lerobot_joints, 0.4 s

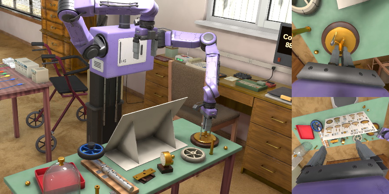R joints 153 41 58 109 100 111 -160, 396 -151 508, 0 0 -100, 0 100 0, 94. L joints 98 37 47 91 80 60 -81, 510 226 84, 0 0 -100, -91 41 0, 14. Torso joints 830. Base. Camera 1535 -1184 884, -69 64 -35, 66 75 6
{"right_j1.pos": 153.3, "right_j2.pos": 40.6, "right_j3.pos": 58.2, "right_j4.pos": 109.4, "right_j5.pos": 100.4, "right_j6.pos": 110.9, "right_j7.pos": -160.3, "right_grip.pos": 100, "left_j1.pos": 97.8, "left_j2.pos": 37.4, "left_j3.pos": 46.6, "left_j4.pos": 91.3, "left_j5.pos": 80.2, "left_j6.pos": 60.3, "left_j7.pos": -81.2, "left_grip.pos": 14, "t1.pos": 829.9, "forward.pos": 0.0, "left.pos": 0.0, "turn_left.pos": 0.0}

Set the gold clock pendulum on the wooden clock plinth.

{"right_j1.pos": 153.3, "right_j2.pos": 40.6, "right_j3.pos": 58.2, "right_j4.pos": 109.4, "right_j5.pos": 100.4, "right_j6.pos": 110.9, "right_j7.pos": -160.3, "right_grip.pos": 100, "left_j1.pos": 96.2, "left_j2.pos": 36.7, "left_j3.pos": 46.7, "left_j4.pos": 90.0, "left_j5.pos": 80.1, "left_j6.pos": 59.2, "left_j7.pos": -80.9, "left_grip.pos": 0, "t1.pos": 830.0, "forward.pos": 0.1, "left.pos": 0.0, "turn_left.pos": 0.0}
